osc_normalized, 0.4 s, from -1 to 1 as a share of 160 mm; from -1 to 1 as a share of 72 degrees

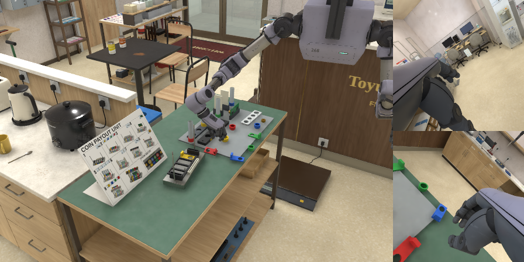R 352 -447 145, 0 2 -100, -8 100 2, 23, tips 15 28 124, 22 66 125, 5 66 125, -11 40 66, -27 38 59. L 470 294 367, 33 -3 -94, -94 -3 -33, 96, tips 15 12 123, 26 -105 124, 5 -106 125, -16 -106 122, -40 -102 103. Base. Camera 1735 61 1116, -77 -35 -53, -39 92 -3

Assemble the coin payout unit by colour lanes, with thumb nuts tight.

[0.000, 0.000, 0.000, 0.000, 0.000, 0.000, 0.52, 0.000, 0.000, 0.000, 0.000, 0.000, 0.000, 0.000, 0.000, 0.000, 0.000, 0.000, 0.000, 0.000, 0.000, 0.000, 0.000, 0.000, 0.000, 0.000, 0.000, 0.000, -1.00, 0.000, 0.000, 0.000, 0.000, 0.000, 0.000, 0.000, 0.000, 0.000, 0.000, 0.000, 0.000, 0.000, 0.000, 0.000, -0.240, 0.302, -0.002]
